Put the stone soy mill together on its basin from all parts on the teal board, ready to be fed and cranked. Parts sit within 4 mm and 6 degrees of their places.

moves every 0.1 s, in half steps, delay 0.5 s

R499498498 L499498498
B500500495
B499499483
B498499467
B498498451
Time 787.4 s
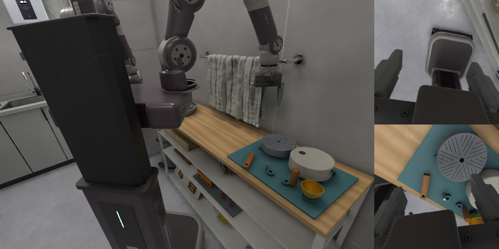C527 R576574427500600500598500479094e538460414 L418581504500600501598500480094e411461474

R499498496 L499498496 B498498439
B497498431
B496498429
B497498431
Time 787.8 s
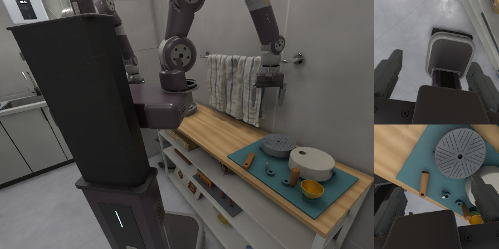C527 R578574423500600500597500476094e539460412 L422581505500600501597500477094e413461474

B497498437
B498498447
B498498462
B499499479
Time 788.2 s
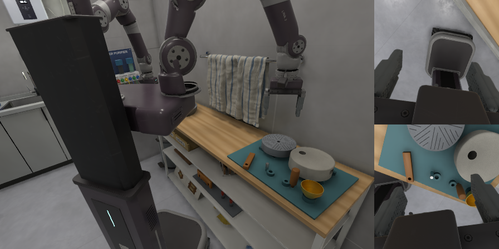C527 R581574397500600500591500459094e541460395 L443581505500600501592500460094e427461476

B501499489
B504497484
B508493469
B512488453
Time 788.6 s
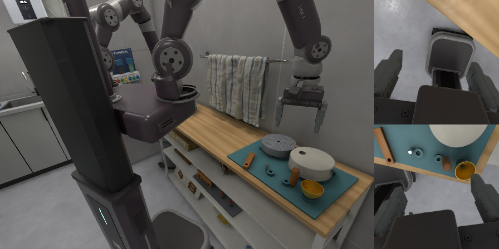C527 R580574371500600500583500444094e540460375 L462581502500600501583501445094e443461476

B516485441
B518483432
B518482428
B517482430
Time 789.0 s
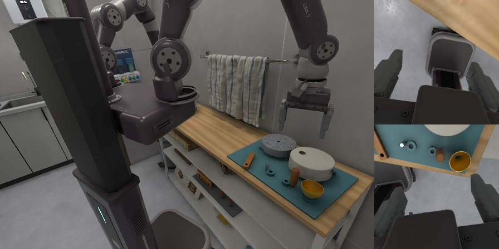C527 R580573364500600500580500440094e540460370 L468581501500600501580500440094e448461476

B516484436
B513487446
B510491460
B506495478
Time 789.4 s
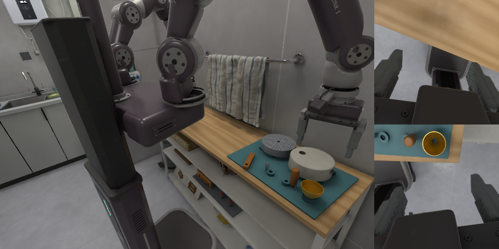C527 R583574342500600500568500427094e544460356 L497581496500600501569500427094e470461476

hold
hold
hold
hold
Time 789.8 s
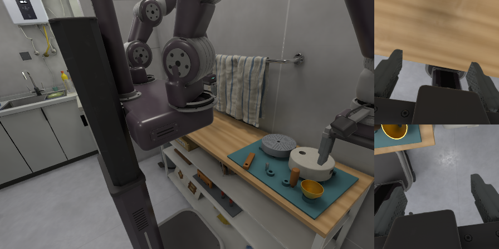C527 R581574319500600500554500416094e545460339 L524581486500600501555501416094e495461470

hold
hold
hold
hold
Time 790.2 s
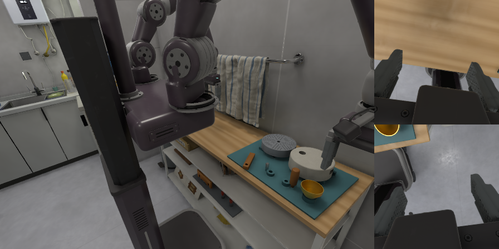C527 R580574317500600500552500415094e544459335 L527581484500600501553500415094e500461469

hold
R497504500e500506500 L497504500e500506500
R497516500e500518500 L498516501e500518500
R498530501e500532500 L498530501e500532500
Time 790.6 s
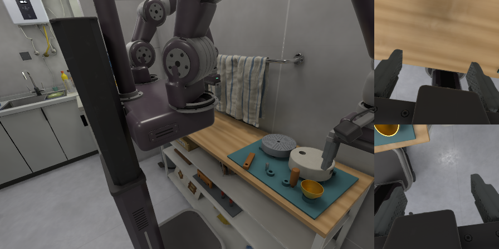C527 R580574316500600500552500415094e545460335 L527581484500600501553500415094e500461469

R498540501e500542500 L497542500e501542502
R497550500e504548499 L497552500e504550502
R497552500e505550496 L497554500e504552502
R497546500e502548499 L497546500e501548502
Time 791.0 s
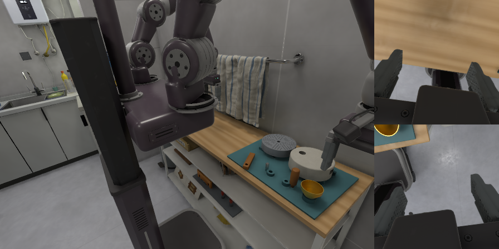C527 R580575316500600500552500415094e545460335 L527582484500600501553500415094e500462469

R497540500e498544501 L498540501e499542498
R496542501e500544500 L497542500e500544500
R496544501e500544500 L497544500e500546500
R498542501e500544500 L498542501e500544500
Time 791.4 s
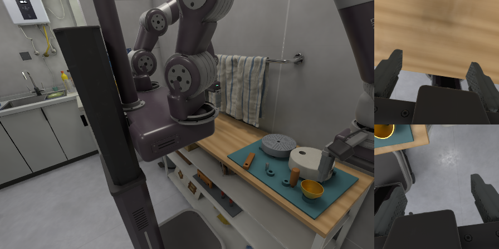C527 R580585317500600500552500415094e545468335 L527592484500600501553500415094e501470469

R498540501e500544500 L498542501e500544500
R498540501e500544500 L497542500e500542500
R497540500e498542501 L497540500e499542498
R497540500e500544500 L498540501e499542498
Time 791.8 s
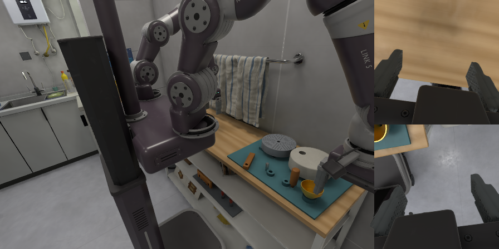C527 R580594317500600500552500415094e545478335 L527601484500600501553500415094e501480469

R497538500e498542501 L498538501e497542500
R498528501e494536502 L497530500e495534497
R498514501e494520502 L497516500e495520497
R497502500
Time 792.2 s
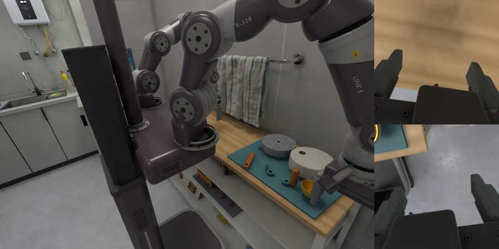C527 R580605317500600500552500415094e545490335 L527611484500600501553500415094e501492469

hold
hold
hold
hold
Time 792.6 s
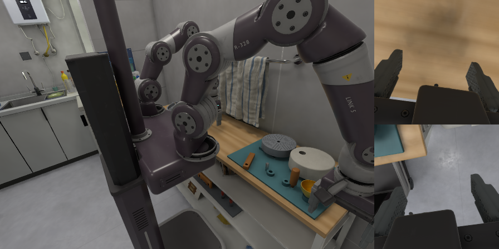C527 R580611317500600500552500415094e545496335 L527618484500600501553500415094e500498469

hold
hold
Re510492494 Le499500498
R494498500499500498500 L498498501
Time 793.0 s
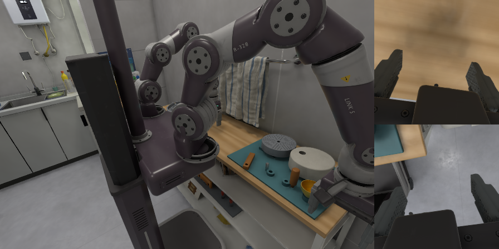C527 R580611317500600500552500415094e545497335 L527618484500600501553500415094e500498468

R487500498497500497500 L500492497500502497500
R475498498496500493500 L502486493503506495500
R461494497491498487500 L505474488505510490500
R447494503487494482500 L507464481507512486500
R445494516485490476500 L512456474508516482500
R453494528485484476500 L516454470510520481500
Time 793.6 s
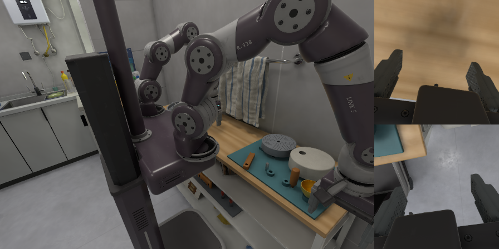C527 R580611316500600500552500415094e546495335 L527618484500600501553500415094e500498468

R470494542485478479500 L518454466510522481500
R489494552487474479500 L520456462510524481500
R505494559490470479500 L522462458508524482500
R517494562496468480497 L523468454508524482500
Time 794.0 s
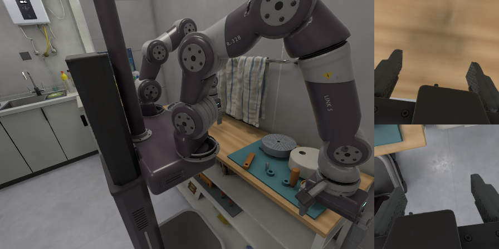C527 R573611316509599494553490416094e539492336 L528613482507600504547500412094e497494465

R523494567503470482500 L524470451510524484500
R529494570511470482500 L525474447508526485500
R533496575520470486500 L526478444507526484500
R534496576525472489500 L524482439507526484460
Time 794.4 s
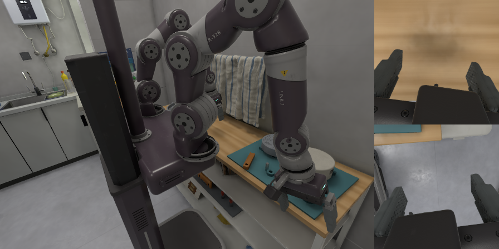C527 R566610324527595486561472426094e532489342 L532603474521597509533502406094e490487456

R533496575528472492500 L526486435505528485460
R531496573529472497500 L526490435505528485460
R533496572528470499500 L526494435505528485478
R530496569527468501500 L525496434504528486500
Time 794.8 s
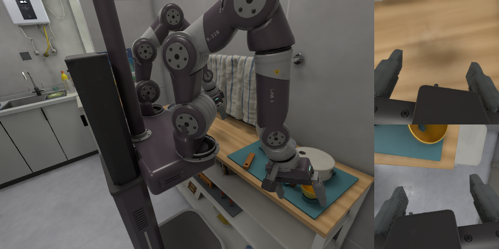C527 R571608337542591493572463441091e532489347 L537597465535593510516505401094e486483450

R529496565524466503500 L526498433502528487500
R526496562518466506500 L528502428501530489500
R525496557512464508500 L527506424498530489500
R526498554508462509500 L527510421495530491500
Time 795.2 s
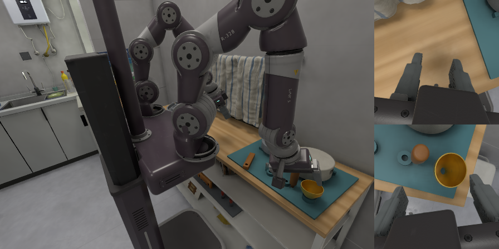C527 R578608353546587518581468450091e540489346 L543594452547588507497509400039e485482444

R525498550502462509500 L528516418493530495500
R522498547497464508500 L528520416492530497500
R522498544494464508500 L526522414489532499500
R521500540489464509500 L525526415487532500500
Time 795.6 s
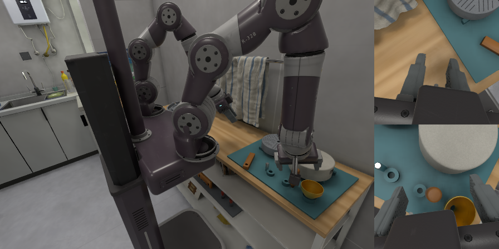C527 R584607367536583542591477466091e549491346 L549594438555583499478514403032e487484439

R520500538485464507500e512506524 L525530415489530502500e562530474
R518498537481466506500 L525534415491530502500
R517498533480470507500 L522538421491530502500
R516498528480474507500 L519538431491526502500
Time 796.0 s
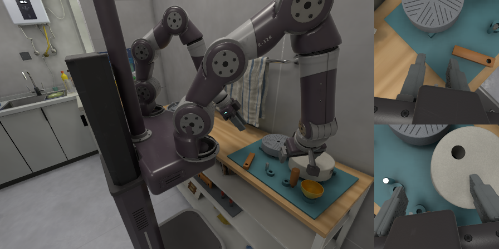C527 R589607378518584551598484492091e555493351 L555597421557581484459512410032e493488434

R514500522481478506500 L516534442494522502500
R509500516484484503500 L510526457496516501500
R505498509491490502500 L506518474497510503500
R501496504496494501500 L502510487498506501500
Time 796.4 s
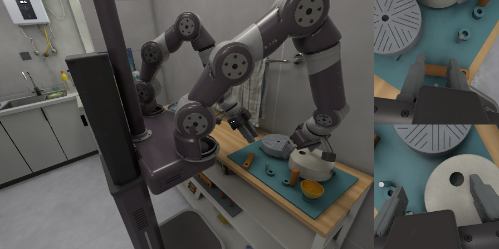C527 R594607387499591542597492521091e560496362 L562604401549580465437505422032e506496427

hold
R497498503 L499500498
hold
hold
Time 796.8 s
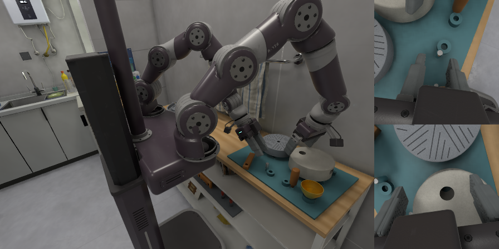C527 R597607391490595531594499535091e561497367 L565610391543579456427501431032e511502424

hold
L497498503
R496496501 L494496502
hold
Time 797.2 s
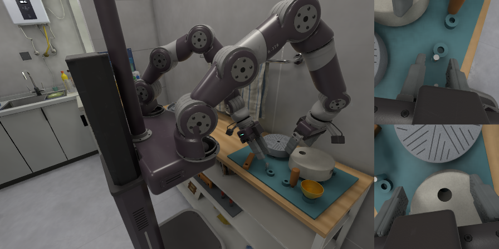C527 R598607392489595529593500537091e562498369 L565612389541579455426500433032e513504423

hold
hold
L502504499
L503512495
L507524489
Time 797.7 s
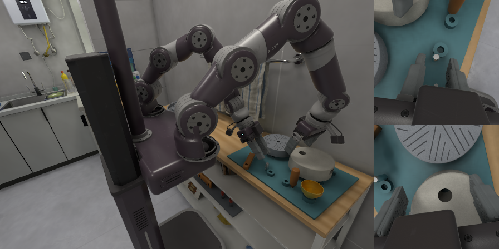C527 R597607392489595529593500537091e562498369 L565611389541579455426500433032e513504423

L511532485
L513530484
L512524487
L506512492
L500506497
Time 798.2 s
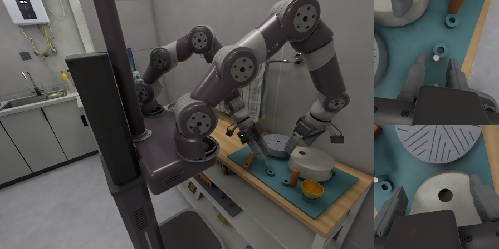C527 R597607392489595529593500537091e562498369 L566613388541579455426500433032e513505423

hold
hold
hold
L497498500500500500468
